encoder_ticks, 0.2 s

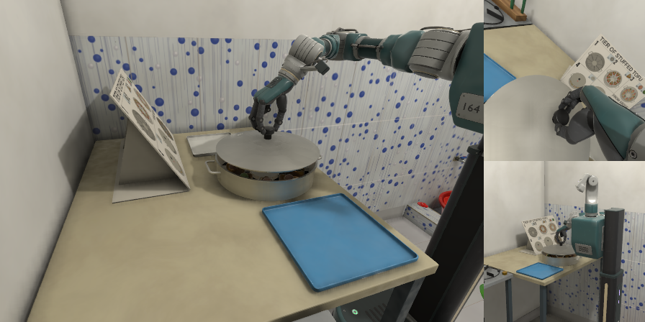R joints 108 89 -109 128 -116 61 -135, 452 -305 949, 0 0 -100, 100 2 0, 27, tips 15 26 124, 24 68 125, 6 68 125, -10 43 56, -22 42 51. Torso joints 650. Base. Camera 787 320 1194, -34 -83 -45, -93 37 3
3278,3060,803,3506,731,2739,512,27,15,26,124,24,68,125,6,68,125,-10,43,56,-22,42,51,650,0,0,2048

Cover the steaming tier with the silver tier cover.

3255,3059,790,3507,693,2710,531,12,17,49,117,23,56,122,5,56,121,-10,43,56,-21,41,51,651,0,0,2048
